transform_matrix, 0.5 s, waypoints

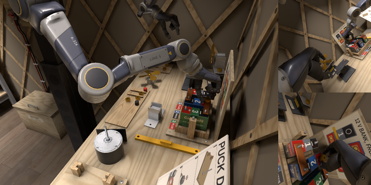R 589 3 132, 19 -20 -96, 80 60 4, 15, tips 14 25 124, 15 68 126, 7 43 74, -10 40 64, -21 38 58. L 364 346 260, 48 -21 -85, -78 35 -52, 31, tips 15 -15 125, 15 -78 125, 6 -43 74, -10 -41 66, -22 -39 59. Base. Camera 579 -625 574, -34 75 -57, 92 38 -5
right matrix: -0.567 0.800 0.193 0.589 0.777 0.598 -0.196 0.003 -0.273 0.039 -0.961 0.132; gripper: 0.015; thumb: 0.014 0.025 0.124; index: 0.015 0.068 0.126; middle: 0.007 0.043 0.074; ring: -0.010 0.040 0.064; little: -0.021 0.038 0.058
left matrix: -0.404 -0.780 0.478 0.364 -0.915 0.345 -0.210 0.346 -0.001 -0.522 -0.853 0.260; gripper: 0.031; thumb: 0.015 -0.015 0.125; index: 0.015 -0.078 0.125; middle: 0.006 -0.043 0.074; ring: -0.010 -0.041 0.066; little: -0.022 -0.039 0.059
base: 0.000 0.000 0.000

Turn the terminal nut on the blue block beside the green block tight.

right matrix: -0.940 0.158 0.301 0.589 0.151 0.987 -0.049 -0.001 -0.305 -0.001 -0.952 0.132; thumb: 0.015 0.025 0.124; index: 0.015 0.067 0.126; ring: -0.010 0.040 0.066; little: -0.021 0.039 0.060
left matrix: -0.404 -0.780 0.478 0.364 -0.915 0.346 -0.209 0.346 -0.002 -0.522 -0.853 0.260; gripper: 0.030; middle: 0.006 -0.044 0.074; ring: -0.010 -0.041 0.065; little: -0.021 -0.039 0.059
